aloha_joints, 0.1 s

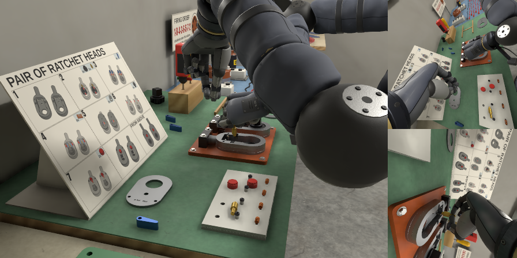R joints 86 14 -115 112 23 -101 57, 516 -72 72, 42 -68 -60, 85 53 0, 0, tips 17 35 106, 19 54 107, 7 43 68, -10 41 61, -22 40 55. L joints 69 52 -51 112 87 -78 -2, 499 161 223, 0 0 -100, -54 84 0, 0, tips 15 -43 124, 24 -51 125, 6 -57 124, -10 -41 61, -22 -40 55. Torso joints 736. Base. Camera 303 824 422, 31 -88 -37, -94 -33 0
[1.203, 0.903, -0.895, 1.952, 1.521, -1.362, -0.042, 0.00, 0.015, -0.043, 0.124, 0.024, -0.051, 0.125, 0.006, -0.057, 0.124, -0.010, -0.041, 0.061, -0.022, -0.040, 0.055, 1.495, 0.239, -2.007, 1.961, 0.399, -1.765, 1.002, 0.00, 0.017, 0.035, 0.106, 0.019, 0.054, 0.107, 0.007, 0.043, 0.068, -0.010, 0.041, 0.061, -0.022, 0.040, 0.055, 0.736, 0.000, 0.000, 0.000]

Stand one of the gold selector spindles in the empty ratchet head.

[1.203, 0.904, -0.895, 1.952, 1.521, -1.362, -0.042, 0.00, 0.015, -0.045, 0.123, 0.023, -0.048, 0.124, 0.006, -0.057, 0.124, -0.010, -0.041, 0.061, -0.021, -0.040, 0.055, 1.489, 0.235, -2.037, 1.953, 0.374, -1.780, 0.996, 0.00, 0.017, 0.037, 0.105, 0.019, 0.052, 0.106, 0.007, 0.043, 0.068, -0.010, 0.041, 0.061, -0.020, 0.040, 0.055, 0.736, 0.000, 0.000, 0.000]
